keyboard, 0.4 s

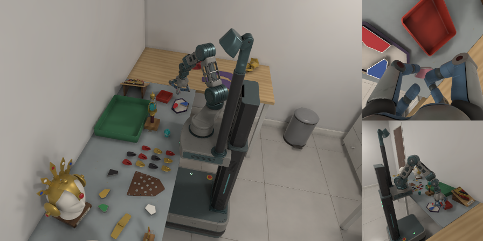R 78 1205 1710, -10 96 25, 30 -21 93, 22, tips 0 -21 157, 21 0 125, 0 20 157, -21 0 125. Base. Camera 2034, 5 66 75, 100 -8 0

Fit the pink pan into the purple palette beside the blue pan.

> d22 s69 k2 e31 j7 x15
